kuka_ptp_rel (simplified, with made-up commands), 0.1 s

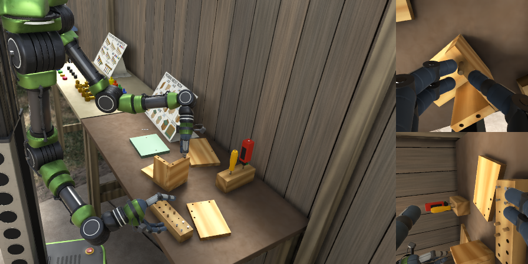R joints 59 -14 91 116 -80 66, 449 -406 1012, 94 16 -31, -29 -15 -95, 96, tips 0 -57 145, 12 56 146, -12 56 147. L joints -22 30 75 37 -95 106, 594 -55 1021, 4 4 -100, -22 -98 -4, 13, tips 0 16 145, 12 -14 146, -12 -14 147. Torso joints 759. Base. Camera 257 -1195 1781, 28 83 -48, 96 -26 11

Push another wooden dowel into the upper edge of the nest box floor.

R: GRIP(96.7)
L: PTP_REL {A1 0.64, A2 0.43, A3 -0.41, A4 0.61, A5 -0.59, A6 -0.17}
L: GRIP(13.7)
